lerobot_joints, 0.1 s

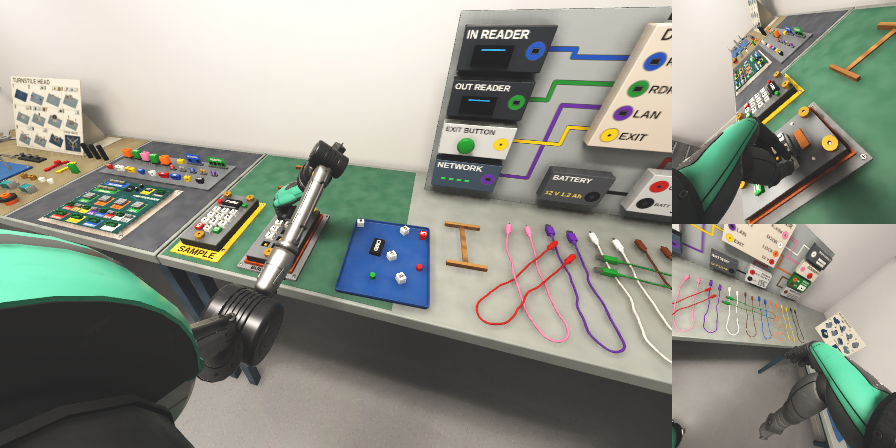R joints 118 106 -67 134 -89 103 -137, 289 -398 363, -1 1 -100, 94 -34 -1, 96, tips 15 -12 123, 21 106 124, 4 106 125, -13 107 122, -28 104 102. L joints 35 13 6 83 -31 -112 77, 504 441 59, 2 0 -100, 19 -98 0, 0, tips 15 -38 125, 16 -55 126, 7 -43 74, -10 -40 66, -21 -39 60. Torso joints 321. Base. Camera 96 47 506, 64 43 -64, 54 -84 -3
{"right_j1.pos": 117.9, "right_j2.pos": 106.3, "right_j3.pos": -67.2, "right_j4.pos": 133.8, "right_j5.pos": -88.9, "right_j6.pos": 102.9, "right_j7.pos": -136.9, "right_grip.pos": 100, "right_thumb_x.pos": 15.0, "right_thumb_y.pos": -12.1, "right_thumb_z.pos": 123.1, "right_index_x.pos": 21.1, "right_index_y.pos": 105.7, "right_index_z.pos": 124.2, "right_middle_x.pos": 4.0, "right_middle_y.pos": 106.3, "right_middle_z.pos": 125.3, "right_ring_x.pos": -12.5, "right_ring_y.pos": 106.7, "right_ring_z.pos": 121.6, "right_little_x.pos": -28.1, "right_little_y.pos": 104.4, "right_little_z.pos": 102.2, "left_j1.pos": 35.3, "left_j2.pos": 12.9, "left_j3.pos": 5.7, "left_j4.pos": 82.5, "left_j5.pos": -31.4, "left_j6.pos": -111.7, "left_j7.pos": 76.7, "left_grip.pos": 0, "left_thumb_x.pos": 15.2, "left_thumb_y.pos": -38.3, "left_thumb_z.pos": 124.7, "left_index_x.pos": 16.3, "left_index_y.pos": -55.5, "left_index_z.pos": 126.0, "left_middle_x.pos": 6.6, "left_middle_y.pos": -43.3, "left_middle_z.pos": 73.8, "left_ring_x.pos": -9.7, "left_ring_y.pos": -40.4, "left_ring_z.pos": 66.3, "left_little_x.pos": -21.2, "left_little_y.pos": -38.9, "left_little_z.pos": 59.7, "t1.pos": 321.3, "forward.pos": 0.0, "left.pos": 0.0, "turn_left.pos": 0.0}

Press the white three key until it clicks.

{"right_j1.pos": 117.9, "right_j2.pos": 106.2, "right_j3.pos": -67.2, "right_j4.pos": 133.8, "right_j5.pos": -89.0, "right_j6.pos": 102.9, "right_j7.pos": -136.8, "right_grip.pos": 100, "right_thumb_x.pos": 14.9, "right_thumb_y.pos": -12.0, "right_thumb_z.pos": 123.1, "right_index_x.pos": 21.1, "right_index_y.pos": 105.6, "right_index_z.pos": 124.3, "right_middle_x.pos": 3.9, "right_middle_y.pos": 106.3, "right_middle_z.pos": 125.3, "right_ring_x.pos": -12.6, "right_ring_y.pos": 106.7, "right_ring_z.pos": 121.6, "right_little_x.pos": -28.2, "right_little_y.pos": 104.3, "right_little_z.pos": 102.2, "left_j1.pos": 34.9, "left_j2.pos": 12.7, "left_j3.pos": 5.8, "left_j4.pos": 82.0, "left_j5.pos": -31.3, "left_j6.pos": -111.0, "left_j7.pos": 77.1, "left_grip.pos": 0, "left_thumb_x.pos": 15.1, "left_thumb_y.pos": -41.9, "left_thumb_z.pos": 124.7, "left_index_x.pos": 16.8, "left_index_y.pos": -50.0, "left_index_z.pos": 125.5, "left_middle_x.pos": 6.6, "left_middle_y.pos": -43.3, "left_middle_z.pos": 73.9, "left_ring_x.pos": -9.7, "left_ring_y.pos": -40.4, "left_ring_z.pos": 66.4, "left_little_x.pos": -20.9, "left_little_y.pos": -38.9, "left_little_z.pos": 59.7, "t1.pos": 321.3, "forward.pos": 0.0, "left.pos": 0.0, "turn_left.pos": 0.0}
